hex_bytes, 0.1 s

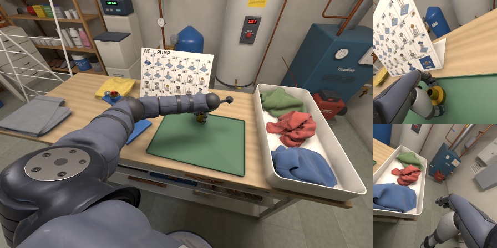R 536 314 107, 0 100 0, 59 0 81, 96, tips 15 -12 123, 21 106 124, 4 106 125, -13 107 122, -28 104 102. L 82 568 573, 0 100 0, 30 0 -95, 49, tips 15 -14 125, 24 -79 126, 6 -78 126, -10 -40 66, -21 -39 60. Base. Head 36 47. Camera 587, 0 73 68, 100 0 0

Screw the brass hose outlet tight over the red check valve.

8008008008008008000008008008008008008008008008008008008008008008008008008008008008009378017EB80080081880080081D800800800800800800800800800800800800
